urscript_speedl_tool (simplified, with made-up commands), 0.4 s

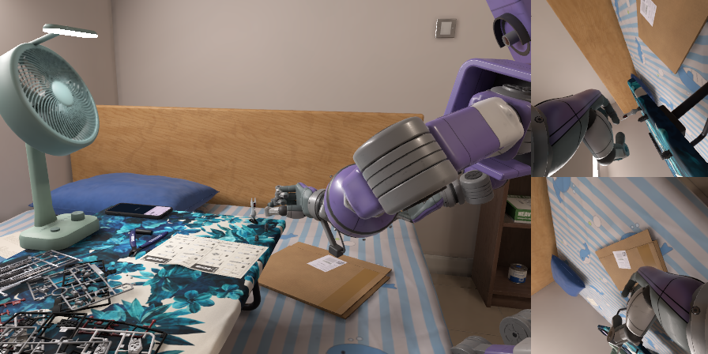R 327 317 1086, -96 -25 15, -22 95 21, 23, tips 17 21 107, 17 73 108, 6 43 74, -10 40 66. L 0 285 893, -96 14 22, -22 2 -98, 8, tips 17 -30 106, 18 -64 108, 6 -43 74, -10 -40 66. Camera 563, 0 24 97, 100 -1 0

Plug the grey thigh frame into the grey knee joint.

right: speedl(in_tool([0.000, 0.000, 0.000, 0.00, 0.00, 0.00]), a=5)
right: rq_move(195)
right: set_thumb([0.000, 0.000, 0.000])
right: set_index([0.000, 0.000, 0.000])
right: set_middle([0.000, 0.000, 0.000])
right: set_ring([0.000, 0.000, 0.000])
left: speedl(in_tool([0.000, 0.000, 0.000, 0.00, 0.00, 0.00]), a=5)
left: rq_move(149)
left: set_thumb([0.000, 0.066, 0.045])
left: set_index([-0.009, -0.079, 0.044])
left: set_middle([0.000, 0.000, 0.000])
left: set_ring([0.000, 0.000, 0.000])
